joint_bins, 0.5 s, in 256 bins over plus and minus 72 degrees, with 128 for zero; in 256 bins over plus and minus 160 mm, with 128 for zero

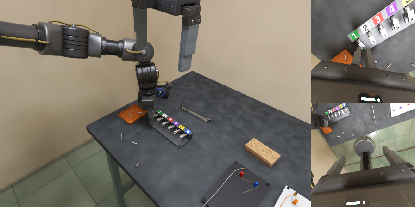R joints 153 1 -137 108 -28 49 -163, 451 -70 1278, 0 0 -100, 0 -100 0, 110. L joints 66 16 -76 51 -75 -22 78, 625 195 850, 8 -5 -100, -65 -76 -2, 14. Torso joints 837. Camera 238 -327 1420, 49 62 -62, 79 -61 1

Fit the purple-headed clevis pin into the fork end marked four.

128 128 128 128 128 128 128 255 139 131 96 176 131 124 164 40 128
